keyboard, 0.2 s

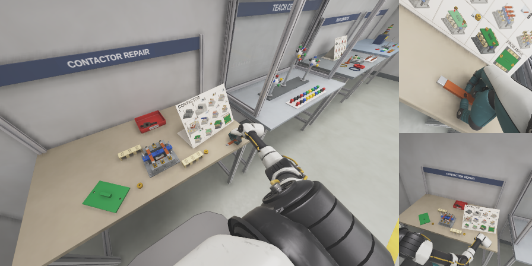R 236 714 603, -1 100 0, -55 -1 83, 5, tips 18 32 106, 19 59 107, 7 43 72, -10 40 64, -21 39 58. Base. Head -32 46. Camera 709, 0 72 69, 100 0 0

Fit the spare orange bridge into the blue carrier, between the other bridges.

> r12 w1 x5 thumb 0 1 0 index 0 -1 0 middle 0 0 -3 ring 0 0 -3 little 1 0 -1
